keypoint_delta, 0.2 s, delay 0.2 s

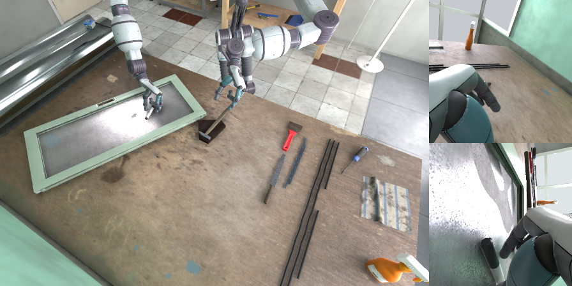R -368 999 909, -20 70 -69, 96 1 -27, 26, tips 21 26 153, 22 92 154, 9 54 89. L 45 765 741, -54 66 -52, -69 0 72, 42, tips 21 -15 153, 22 -101 155, 9 -54 92. Camera 1018, 0 83 56, 100 0 0

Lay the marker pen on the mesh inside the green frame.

R500495500504500499496500501t500502500i500495501m500501503 L500500500497500503503500497t500500500i499500500m500500500
